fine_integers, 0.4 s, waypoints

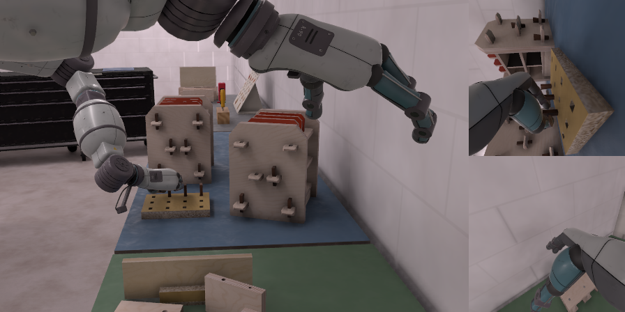R 904 -433 456, 48 51 -72, 73 -69 0, 119, tips 21 -14 152, 34 129 154, 9 130 155. L 593 475 56, 9 86 -49, -99 2 -15, 7, tips 21 -39 153, 24 -78 155, 9 -54 93. Base. Camera 705 -1005 565, 7 96 -26, 100 -7 -1
90420,-43342,45612,-24485,-10506,-9915,11900,2122,-1384,15178,3360,12898,15397,896,13002,15463,59307,47515,5593,-15972,14898,7642,700,2124,-3882,15288,2365,-7822,15528,870,-5422,9277,0,0,0

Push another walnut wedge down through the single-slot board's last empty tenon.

90455,-43323,45589,-24482,-10506,-9916,11900,2120,-1369,15205,3358,12957,15395,892,13021,15461,59317,47489,5602,-15975,14915,7636,8,2124,-4282,15288,2415,-7154,15533,871,-5436,9266,-13,-14,0
